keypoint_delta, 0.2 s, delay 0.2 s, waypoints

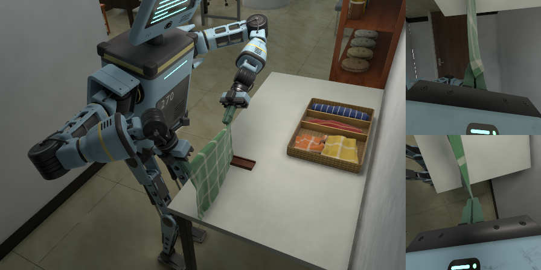R -98 711 775, 35 93 11, 83 -25 -50, 2. L 42 730 1060, -41 44 -80, 78 -28 -56, 2. Base. Camera 1825, -4 60 80, 100 7 0

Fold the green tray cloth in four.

R500500500504500497496502501 L501499501498502502504500497 B500500500
